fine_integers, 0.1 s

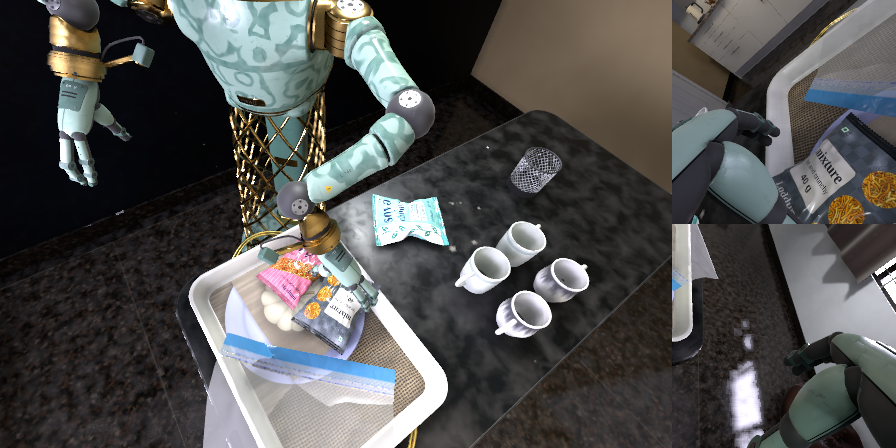R 389 -136 237, 0 0 -100, 100 0 0, 81, tips 13 -10 103, 18 89 104, 3 90 105. L 458 268 78, 1 2 -100, -36 -93 -2, 81, tips 12 17 99, 18 -95 101, 4 -96 102. Camera 694 271 640, -55 -6 -83, -20 98 6
38924,-13563,23689,-22222,-22206,31,8060,1261,-1033,10330,1784,8897,10428,338,8962,10529,45774,26811,7794,-30740,5662,-35,8060,1240,1744,9935,1772,-9545,10054,355,-9642,10183

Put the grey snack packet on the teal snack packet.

38962,-13552,23674,-22216,-22212,23,8060,1258,-1031,10331,1785,8896,10429,337,8961,10529,46342,27022,4541,-30744,5671,-69,8060,1236,1697,9947,1763,-9500,10036,364,-9556,10125
